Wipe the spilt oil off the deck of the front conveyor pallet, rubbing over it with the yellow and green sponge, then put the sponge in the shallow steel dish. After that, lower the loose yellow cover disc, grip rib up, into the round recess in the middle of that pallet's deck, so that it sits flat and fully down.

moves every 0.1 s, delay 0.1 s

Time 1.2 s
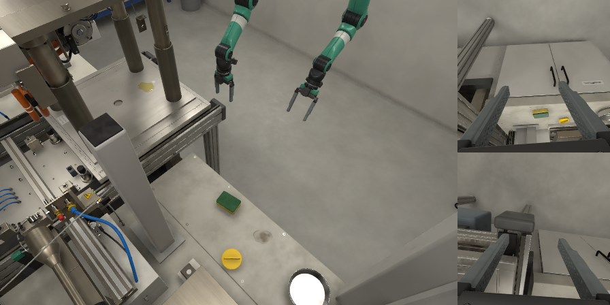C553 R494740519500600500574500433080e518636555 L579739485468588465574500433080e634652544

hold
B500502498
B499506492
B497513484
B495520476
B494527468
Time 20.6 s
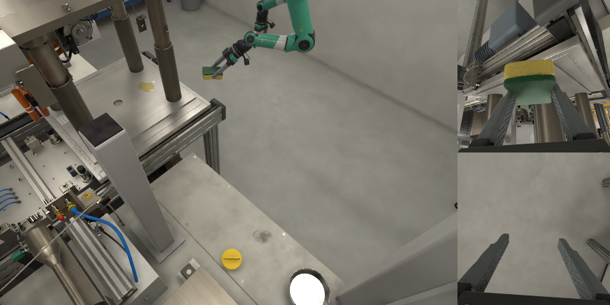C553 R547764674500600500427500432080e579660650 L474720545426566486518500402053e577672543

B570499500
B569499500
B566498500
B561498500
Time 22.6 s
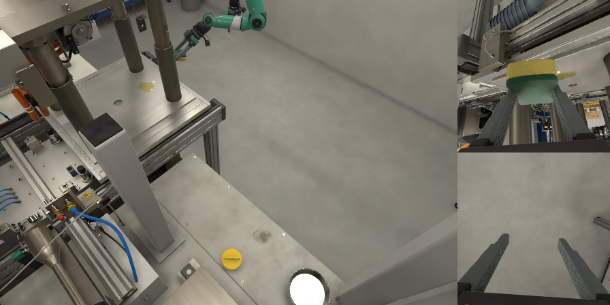C553 R511764715500600500427500432080e545660688 L426722575427563474534500406053e529677587

L457511450499481502500
L458513451499482500500
L457515455501486498500
L453516460502491496500
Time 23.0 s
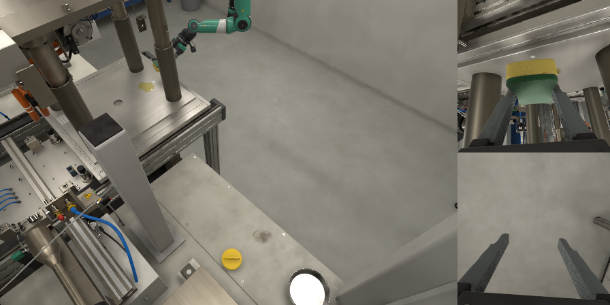C553 R511764715500600500427500432080e545660688 L411726559433562458553500415053e509679588

L449518467504496494500
L448520473505500492500
L454519481506502492500
L464519487506503492500
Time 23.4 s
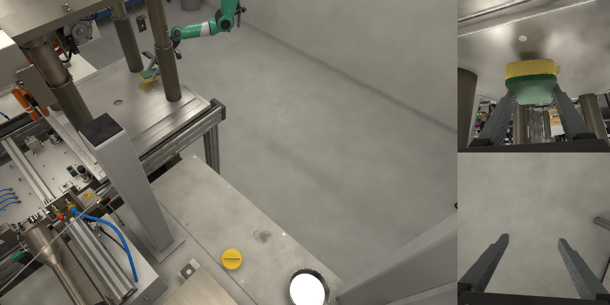C553 R511764715500600500427500432080e545660688 L394733548440568458557500418053e486674584

L479520493506502492497
L490520497505501493500
L497515499503500495500
L500508500502500497500
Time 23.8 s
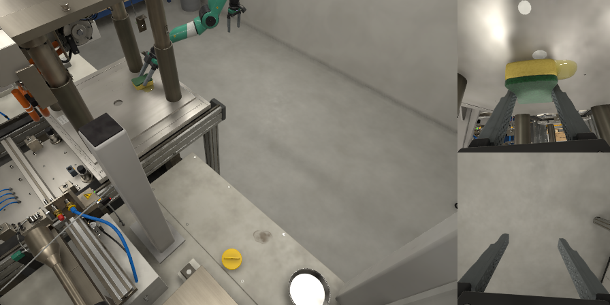C553 R511764715500600500427500432080e545660688 L386739545445575463555500417052e475669580

L502505501
hold
hold
hold
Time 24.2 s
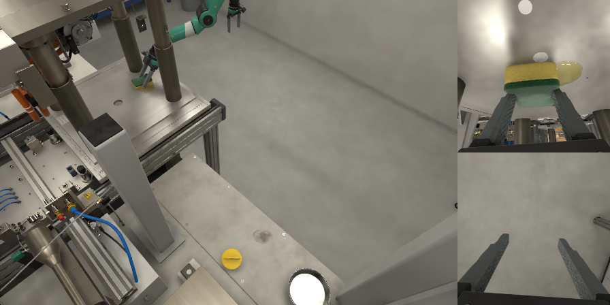C553 R511764714500600500427500432080e545660688 L386740545446576464555500417052e474668580

hold
L496503497
L493503495
L498503498
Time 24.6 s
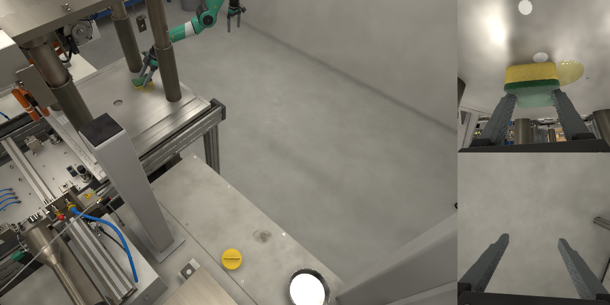C553 R511764715500600500427500432080e545660688 L386740544446576464555500417052e472667579

L507503505
L516503511
L518503513
L509503506
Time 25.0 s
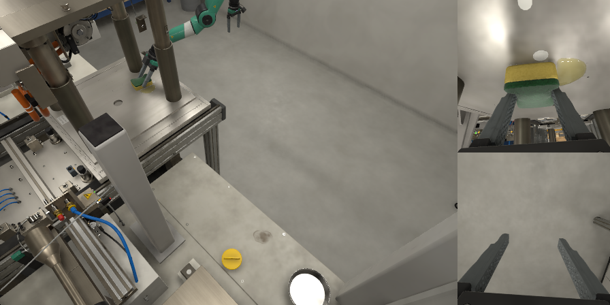C553 R511764714500600500427500432080e545660688 L387740545446576464555500417052e476670581

L498501496500500500500
L496493487498498502500
L504485482497496504500
L516487474497492503500
